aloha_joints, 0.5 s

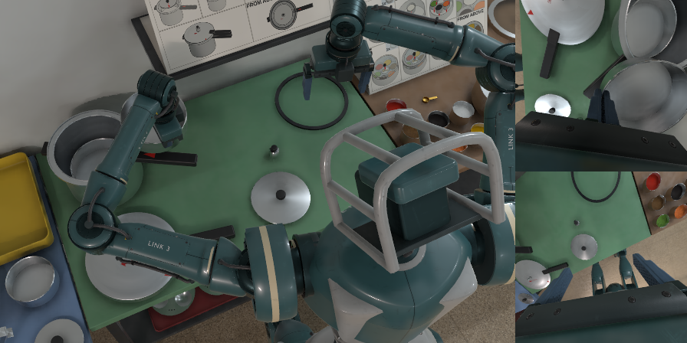R joints 129 10 -98 78 128 -97 68, 416 6 365, 0 0 -100, 0 -100 0, 110. L joints 105 70 -89 102 -87 100 141, 441 382 225, 8 4 -100, 94 32 9, 3. Torso joints 376. Base. Camera -317 295 1307, 51 -9 -86, -16 -99 0
[1.825, 1.230, -1.561, 1.783, -1.511, 1.750, 2.452, 0.03, 2.256, 0.172, -1.714, 1.368, 2.234, -1.693, 1.188, 1.00, 0.376, 0.000, 0.000, 0.000]

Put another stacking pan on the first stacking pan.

[1.841, 1.310, -1.591, 1.465, -1.554, 1.815, 2.175, 0.00, 2.255, 0.174, -1.715, 1.371, 2.233, -1.691, 1.189, 1.00, 0.377, 0.000, 0.000, 0.000]
